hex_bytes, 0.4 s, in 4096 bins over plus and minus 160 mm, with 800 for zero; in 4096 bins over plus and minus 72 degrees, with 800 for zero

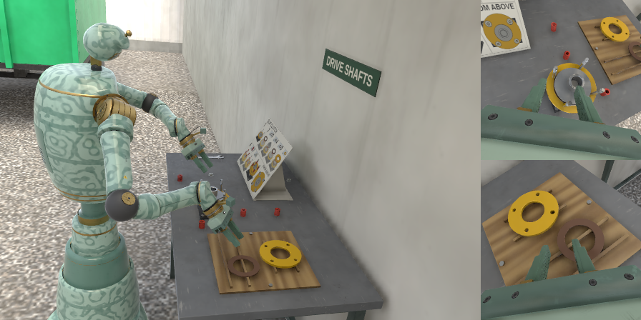R 68 798 1135, 68 72 -17, -24 0 -97, 38. L -72 715 1518, 67 71 -23, -33 0 -94, 49. Base. Camera 890, 4 40 91, 100 -10 0

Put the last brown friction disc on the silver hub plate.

800800800800800800A6F4BF47E6248FA7F97098E6800800800
